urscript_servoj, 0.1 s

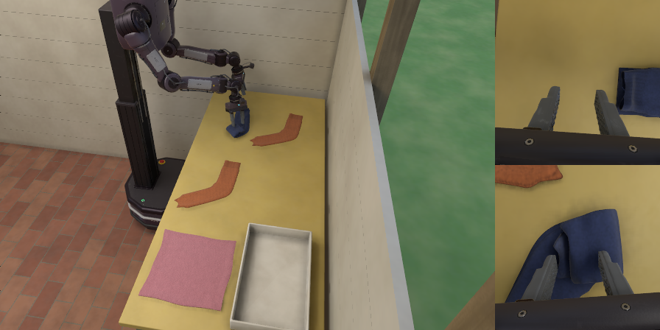R joints 23 -3 -46 56 14 -78 80, 506 -39 50, 15 -26 -95, -77 -64 5, 48. L joints -3 -4 1 90 13 -69 -11, 494 233 88, 29 2 -96, 8 -100 0, 41. Torso joints 930. Base. Camera 787 -1697 1280, -10 73 -68, 99 16 3
servoj([0.3948, -0.0591, -0.8107, 0.9761, 0.2476, -1.3583, 1.4012]) # right
rq_move(144) # right
servoj([-0.0538, -0.0674, 0.0194, 1.5698, 0.2300, -1.2081, -0.1844]) # left
rq_move(161) # left
set_torso([0.930])
set_base([0.000, 0.000, 0.0000])

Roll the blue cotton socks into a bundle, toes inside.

servoj([0.3261, 0.0178, -0.8443, 1.1650, 0.2827, -1.3990, 1.3979]) # right
servoj([-0.0558, -0.0670, 0.0179, 1.5725, 0.2312, -1.2084, -0.1842]) # left
set_base([0.000, 0.000, 0.0001])
